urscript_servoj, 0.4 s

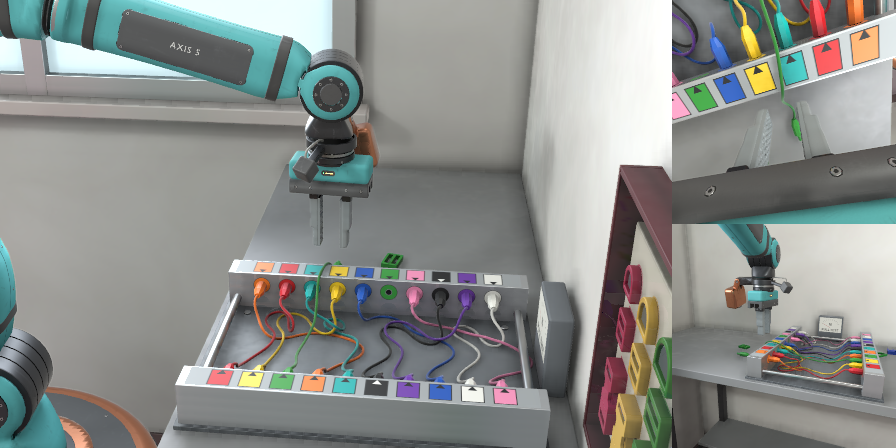R joints -6 -6 113 0 73 -80, 580 49 98, 0 0 -100, -100 8 0, 27. Camera 712 -1121 651, -10 91 -41, 99 11 0
servoj([-0.0961, -0.1082, 1.9685, -0.0049, 1.2786, -1.3973])
rq_move(192)

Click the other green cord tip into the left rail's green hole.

servoj([-0.2636, -0.0620, 1.9479, 0.0040, 1.2556, -1.2161])
